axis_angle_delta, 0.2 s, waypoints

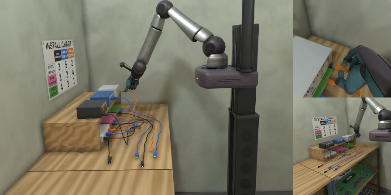R 571 -270 148, 46 -2 -89, 2 -100 3, 4, tips 19 34 106, 18 60 108, 6 45 62, -10 42 56, -22 41 51. Base. Camera 341 1432 496, 5 -97 -22, -100 -4 -5

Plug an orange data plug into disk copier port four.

position: 0.8 -0.1 0.0; rotation: 0.01 0.04 1.00 1.5; gripper: 0.0; thumb: 0.1 1.5 -0.9; index: 0.4 -1.7 -1.0; middle: 0.0 0.0 0.0; ring: 0.0 0.0 0.0; little: 0.0 0.0 0.0
base: 0.0 0.0 0.0
